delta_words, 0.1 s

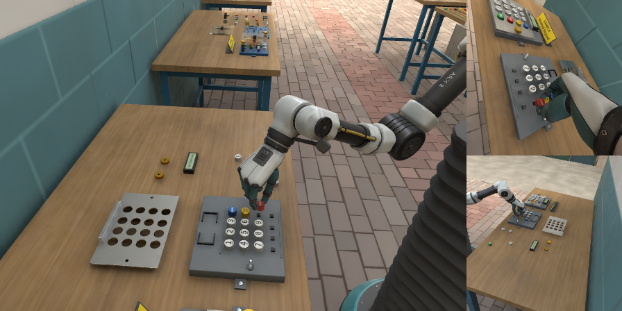R 74 543 581, 0 100 0, -75 0 -66, 8, tips 15 30 124, 16 60 126, 7 45 63, -10 43 56, -22 42 51. Base. Camera 608, 1 58 82, 100 -2 0

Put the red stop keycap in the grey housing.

R left 1 down 4 near 5 tipaway 0 close 8t501512497i501489496m500500501r500500500l500500500 B500500500
